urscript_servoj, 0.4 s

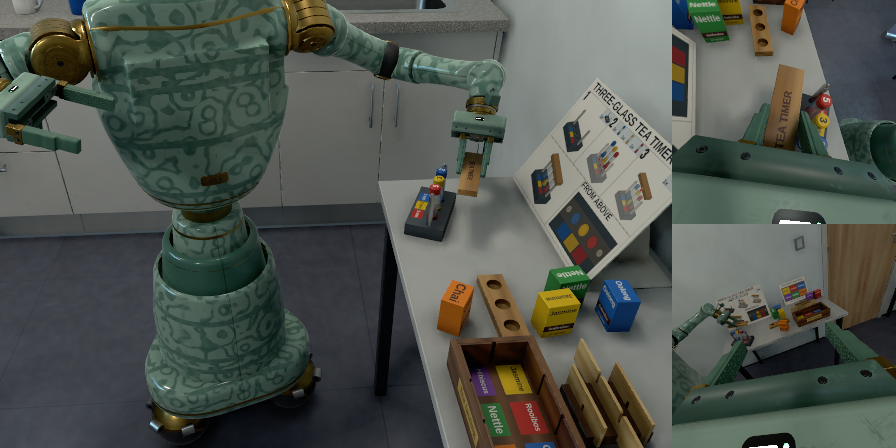R joints 9 74 23 135 -72 50 -36, 416 -216 406, 47 86 -21, 87 -49 -5, 110. L joints -30 49 51 106 -108 89 -83, 356 511 133, 55 -43 -71, -62 -79 0, 39. Torso joints 279. Base. Camera 1286 -209 808, -74 32 -59, 39 92 1
servoj([0.1535, 1.2923, 0.3939, 2.3487, -1.2482, 0.8749, -0.6359]) # right
rq_move(0) # right
servoj([-0.5225, 0.8566, 0.8942, 1.8431, -1.8881, 1.5542, -1.4497]) # left
rq_move(164) # left
set_torso([0.279])
set_base([0.000, 0.000, 0.0000])

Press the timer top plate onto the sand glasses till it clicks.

servoj([0.1533, 1.2929, 0.3949, 2.3492, -1.2489, 0.8750, -0.6342]) # right
servoj([-0.5958, 0.8667, 0.9830, 1.8617, -1.8378, 1.6443, -1.5455]) # left
rq_move(187) # left
set_base([0.000, 0.000, -0.0001])
